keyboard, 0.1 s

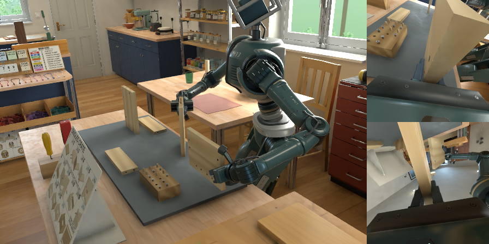R -35 549 1510, -1 2 -100, 100 0 -1, 18. L 85 630 1084, -41 43 80, 88 -4 47, 18. Base. Camera 737, -2 37 93, 100 5 0

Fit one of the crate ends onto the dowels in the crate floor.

R> x17 L> d4 r14 w16 i2 e2 l3 x18
